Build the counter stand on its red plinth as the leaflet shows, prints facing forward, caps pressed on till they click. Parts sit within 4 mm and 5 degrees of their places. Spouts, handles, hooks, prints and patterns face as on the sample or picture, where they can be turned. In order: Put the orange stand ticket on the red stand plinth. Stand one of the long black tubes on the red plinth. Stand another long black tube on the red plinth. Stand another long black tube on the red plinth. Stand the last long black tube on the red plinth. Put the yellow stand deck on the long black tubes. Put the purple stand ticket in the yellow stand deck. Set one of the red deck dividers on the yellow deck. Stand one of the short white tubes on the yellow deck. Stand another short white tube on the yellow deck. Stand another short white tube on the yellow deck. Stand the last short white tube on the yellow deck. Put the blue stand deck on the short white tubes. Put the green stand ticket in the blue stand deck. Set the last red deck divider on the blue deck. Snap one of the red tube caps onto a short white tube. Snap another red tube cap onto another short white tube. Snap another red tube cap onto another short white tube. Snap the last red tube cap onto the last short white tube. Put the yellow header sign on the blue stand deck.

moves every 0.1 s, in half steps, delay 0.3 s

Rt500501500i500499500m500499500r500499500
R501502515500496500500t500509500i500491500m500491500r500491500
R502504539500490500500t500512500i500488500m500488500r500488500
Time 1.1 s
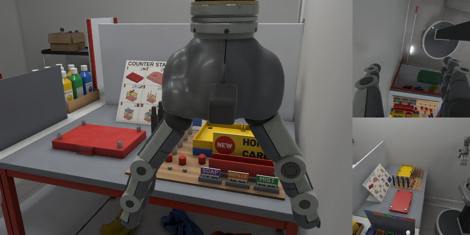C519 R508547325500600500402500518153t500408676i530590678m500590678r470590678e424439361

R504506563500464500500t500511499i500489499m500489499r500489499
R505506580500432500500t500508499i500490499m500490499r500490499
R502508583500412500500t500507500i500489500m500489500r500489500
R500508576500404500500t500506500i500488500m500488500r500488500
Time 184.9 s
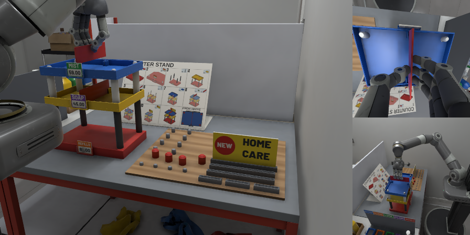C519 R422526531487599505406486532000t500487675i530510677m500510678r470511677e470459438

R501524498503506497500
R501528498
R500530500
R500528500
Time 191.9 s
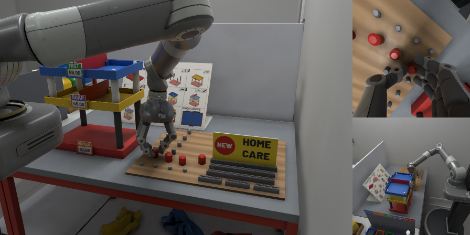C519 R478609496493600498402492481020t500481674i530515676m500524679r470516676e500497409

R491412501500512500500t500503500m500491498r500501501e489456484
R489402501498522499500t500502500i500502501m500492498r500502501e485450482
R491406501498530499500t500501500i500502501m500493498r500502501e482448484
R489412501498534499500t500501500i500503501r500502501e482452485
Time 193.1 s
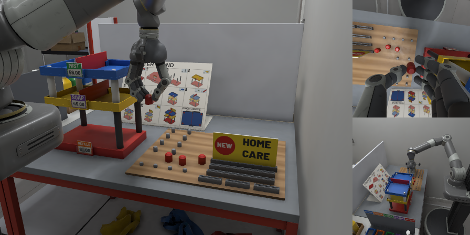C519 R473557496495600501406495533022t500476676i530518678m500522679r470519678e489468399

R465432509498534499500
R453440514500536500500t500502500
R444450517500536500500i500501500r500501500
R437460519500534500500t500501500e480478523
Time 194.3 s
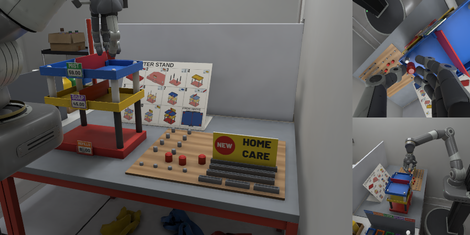C519 R440525506499600504461496592022t500476676i530518678m500521679r470519678e472448411

R425486523502536501500e466484539
R425492523502534501500e464486539
R425496523504534501500e464488539
R425500523504536501500e463490540
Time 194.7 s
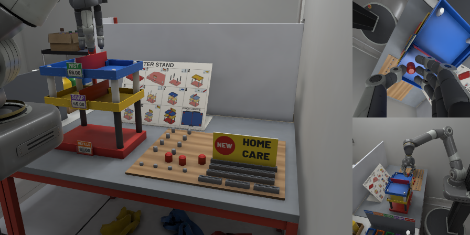C519 R423521511501600505488495599022t500476676i530518678m500521679r470519678e464444420

R420508524502536501500e461492548
R413514528503532503500
R410524529503524503500
R416532525502518501500
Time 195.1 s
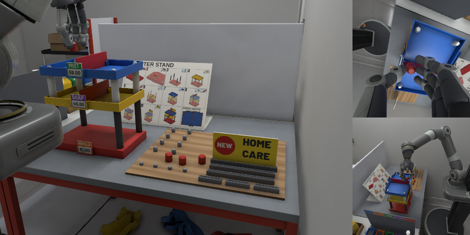C519 R406521516502600506515494599022t500476676i530518678m500521679r470519678e455441430

R442538516e478516546
R472538508e501518530
R495522503501500503500
hold
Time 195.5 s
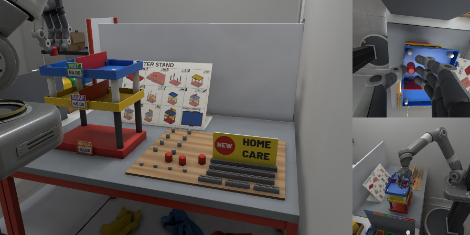C519 R387527522503600507532493595022t500476676i530518678m500521679r470519678e446443442

hold
R500500500
hold
R500500500
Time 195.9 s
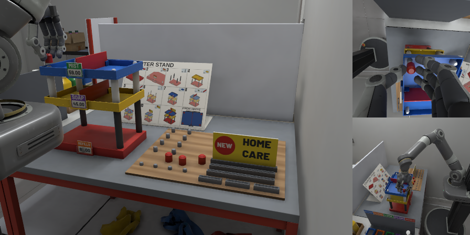C519 R386531523502600507532493594022t500476676i530518678m500521679r470519678e447444444

hold
hold
R501512498
R499524497498500499500
R498526499
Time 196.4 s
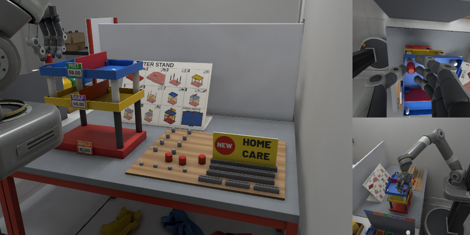C519 R385531523502600507532493594022t500476676i530518678m500521679r470519678e447444444

R500524500
R501514498
hold
R500500500
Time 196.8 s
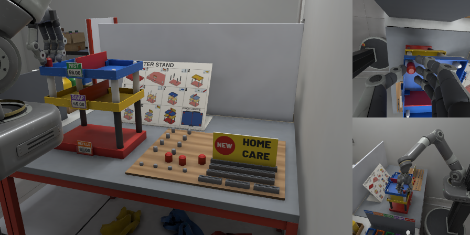C519 R385536523503600506532493594022t500476676i530518678m500521679r470519678e447446446

hold
Rm500498499
Rt500501500m500499500
Rt500499500i500501500m500501500r500501500
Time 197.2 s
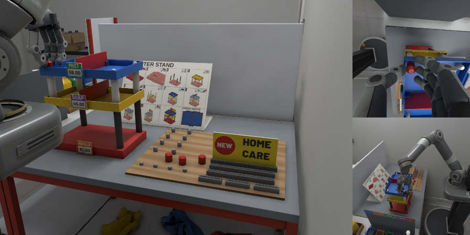C519 R385537523503600506532493594022t500476676i530518678m500521679r470519678e447446446

Rt500497500i500503500m500502500r500503500
Rt500496500i500504500m500503500r500504500
Rt500495500i500505500m500504500r500505500
Ri500506500r500504500
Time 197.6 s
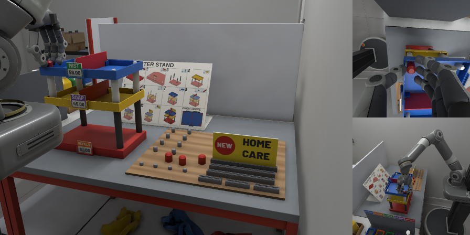C519 R385537523502600506532493594023t500476676i530518678m500523679r470520678e447446446

Rt500498499
Rm500500499
hold
R500498500
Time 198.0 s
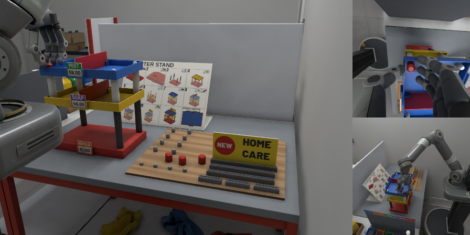C519 R385537523502600506532493594032t500471676i530524678m500526679r470525678e447446446

R499488502497500501500t500501500
R501478503495500503500
R502482501
R500494500
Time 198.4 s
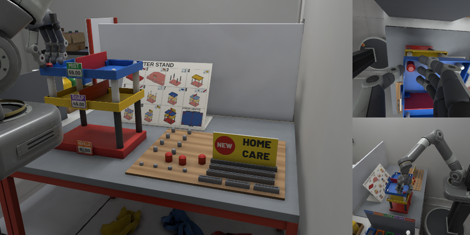C519 R385536523502600505532494594032t500471676i530526678m500526678r470526678e447446446

hold
hold
Rt500503500i500496500m500496500r500496500
Rt500504500i500495500
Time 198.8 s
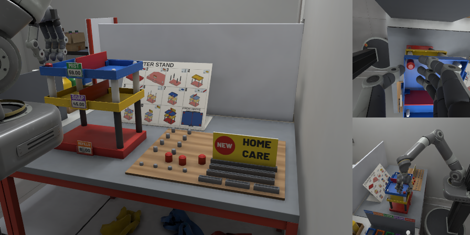C519 R385533523501600504532496595031t500472676i530526678m500526678r470526678e447445446

Rt500504500i500495500m500495500r500496500
Rt500504500i500495500m500495500r500496500
Rt500504500i500495500m500495500r500496500
Rt500504500i500495500m500495500r500496500
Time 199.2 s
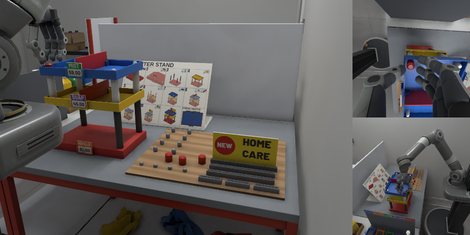C519 R385533523501600504532496595025t500475675i530523678m500523678r470522678e447445446

Rt500504500i500495500m500495500r500496500
Rt500504500i500495500m500495500r500496500
Rt500504500i500495500m500495500r500495500
Rt500504500i500495500m500495500r500495500
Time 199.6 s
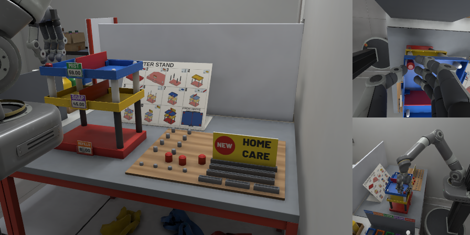C519 R385534523501600504532496595014t500480675i530516678m500516678r470517678e447445446

Rt500504500i500495500m500495500r500495500
Rt500504500i500495500m500495500r500495500
Rt500504500m500496500r500495500
Rt500504500
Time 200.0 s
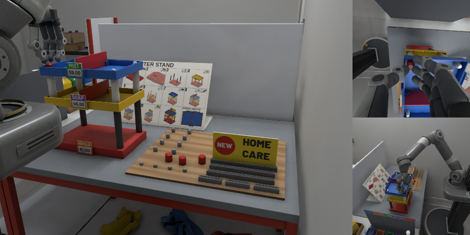C519 R385534523501600504532496595003t500484675i530510678m500510678r470512678e447445446

R500502500t500504500
R500512500t500504500
R500524500497502501500t500502499i500498500m500497499r500498500
R500528500t500502499m500496499e510518514
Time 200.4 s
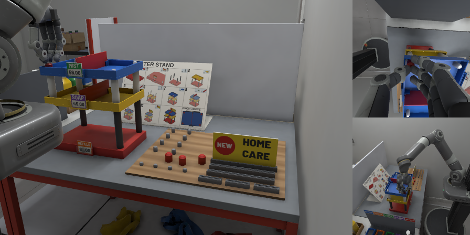C519 R385534523501600504532496595000t500487676i530507678m500508679r470507678e447445446

R503536499t500504498i500497499m500494498r500498499
R503536499
Rr500499499
hold
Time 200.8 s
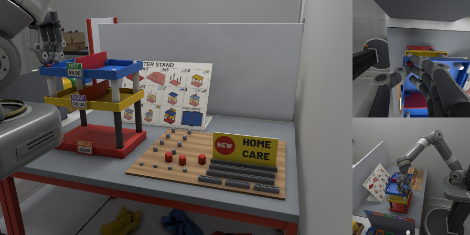C519 R385535523501600504533496594000t500488675i530505678m500510678r470506678e447447447

hold
R502510501t500501500i500502500m500495500r500502501
R507486498t500493501i500511501m500504500r500511501
R533460490t500485501i500520501m500513500r500520501
R563440477t500482501i500520501m500517500r500520501e526474441
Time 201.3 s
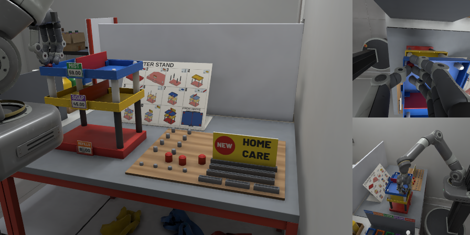C519 R385535523501600504533496594000t500489675i530504677m500510678r470504677e447447447

R587450468i500515500m500514500r500514500e536478430
R597472467500500500500m500508500r500507500e539484427
R599486468i500503500e539492429
R600494466e537496432
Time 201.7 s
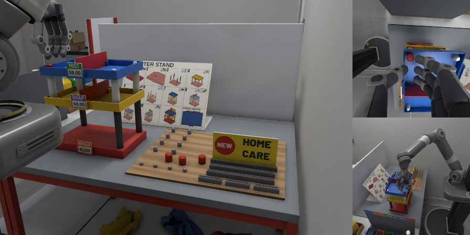C519 R395526520501600504533496594025t500475676i530523678m500522678r470523678e452442435

R602500466e534500435
R602504466e534504437
R600510466501500498500e531506439
R600514466e530508441
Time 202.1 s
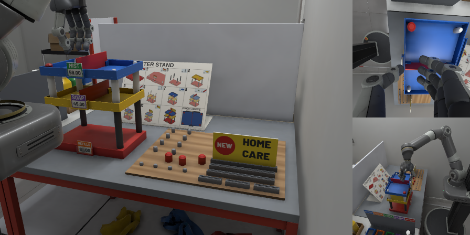C519 R417524512500600504533496594035t500470676i530528678m500528678r470528678e460441419

R600520466e528512446
R599524468e525516449
R595530466e524518453
R593536468501500498500e525520458
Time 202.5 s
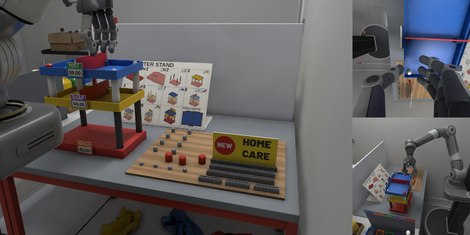C519 R440526505501600505533495594035t500470676i530528678m500528678r470528678e468444406

R583552471e528524467
R573570476e530528478
R561584482501500498500e532532487
R550590483e532536492
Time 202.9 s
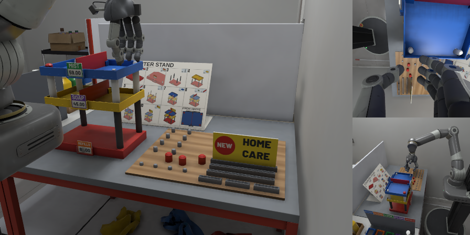C519 R461533497501600505533495594035t500470676i530528678m500528678r470528678e474449396

R546594484e533538496
R543596485e534540499
R540596488503500499500e534544501
R538598487e531546502
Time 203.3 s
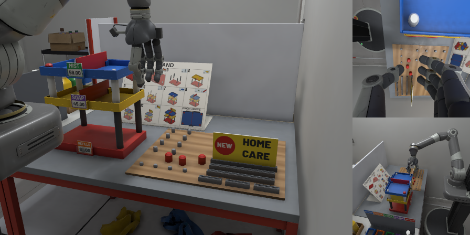C519 R474553493501600505533495594035t500470676i530528678m500528678r470528678e482457395

R534598488e532548506
R531598489e531550508
R528600491e530552510
R523598493e528554511
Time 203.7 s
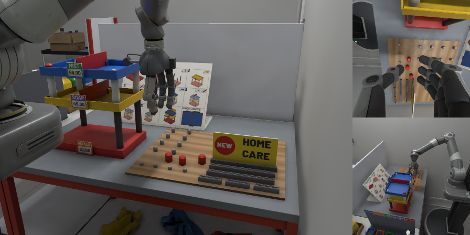C519 R483575490501600506533494594035t500470676i530528678m500528678r470528678e489468396

R514578496
R507554498
R503526499
hold
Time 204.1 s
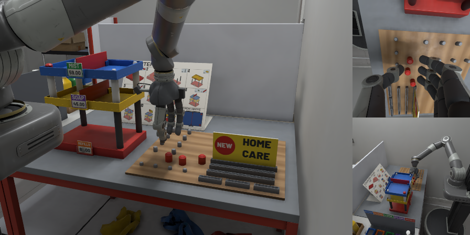C519 R489597488501600506533494594035t500470676i530528678m500528678r470528678e495479399

hold
hold
hold
R500516500503500499500
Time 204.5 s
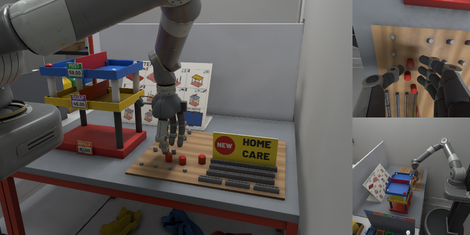C519 R489602488502600506532493594035t500470676i530528678m500528678r470528678e496481400

R499534502
R499538502e510526508
R500534500e509524503
R498520499
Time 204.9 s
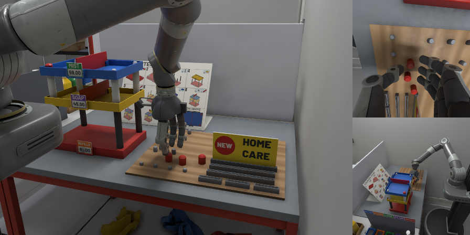C519 R489605488502600508532492594035t500470676i530528678m500528678r470528678e497483400

hold
R500500500
hold
Rt500505500i500495500m500495500r500496500
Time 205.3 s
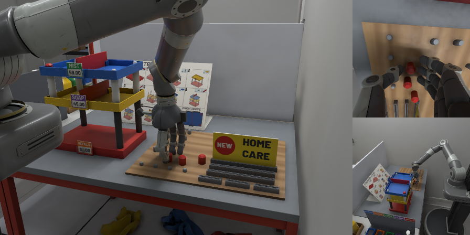C519 R489610488502600507532492594035t500470676i530528678m500528678r470528678e498486401

Rt500506500r500495500
Rt500506500i500495500m500495500r500495500
Rt500505500i500495500m500495500r500495500
Rt500504498i500497499m500497499r500498499
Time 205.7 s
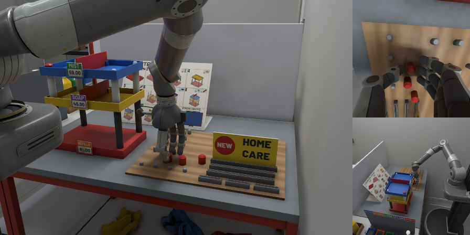C519 R489610488502600508532492594029t500473676i530525678m500525678r470525678e498486401

Rt500509497i500495499m500495499r500496499
R500496500t500513495i500494498m500493498r500494498
R500482500m500492497
R497462501i500496499m500489497r500496499
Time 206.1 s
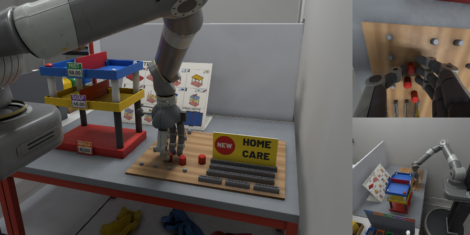C519 R489610488502600508532492594022t500477675i530520678m500522678r470521677e498486401

R496442505t500507498m500490497
R494428513t500505499i500500501m500490497r500500501e485462489
R489414520500500500500t500503500i500502501m500491498r500502501e482458492
R485402527t500501500m500492498e477452499
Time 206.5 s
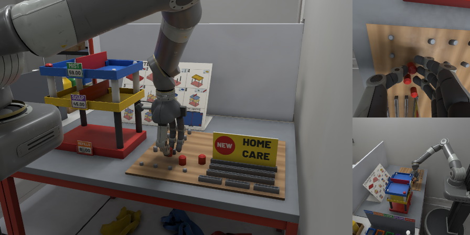C519 R489602488502600508532492594020t500481674i530515676m500524679r470515676e496481400

R479400531t500501500i500503500m500493498r500503500e475452506
R478400533t500501500r500503501e473454510
R476402534t500501500i500502501m500495499e473456512
R473402535t500500499i500502501e472460516
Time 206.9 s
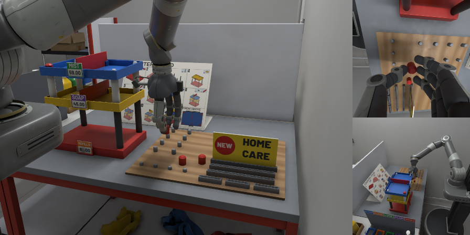C519 R486581494503600508532491594021t500479675i530517677m500523679r470517677e491470399

R471404537m500496499e471462518
R469406536t500501500r500501500e472464520
R466408537t500502500e471464524
R461410540t500505499i500499499m500495498r500499499e469466530
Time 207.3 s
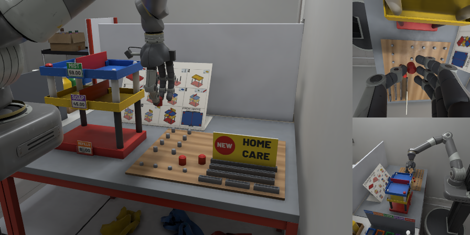C519 R480559502503600508532491594022t500477676i530519678m500522679r470519678e484461402

R454416544e468470534
R444424547t500504499i500499500r500499500e468474540
R433436549t500503499e469478549
R423448552e469482555
